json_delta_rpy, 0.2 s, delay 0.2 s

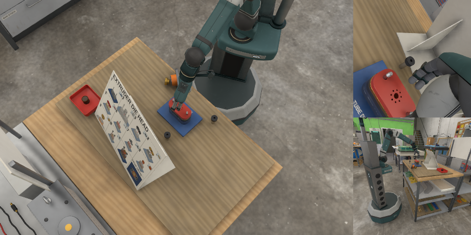R 568 -187 955, -14 -5 -99, 96 -23 -13, 67, tips 15 6 124, 21 87 126, 4 87 125. Base. Camera 1144 -68 2137, -38 -9 -92, -27 96 1

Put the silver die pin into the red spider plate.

{"arm": {"position": {"x": -3.5, "y": 1.4, "z": 6.0}, "rotation": {"roll": -1.5, "pitch": 2.3, "yaw": 3.9}}}
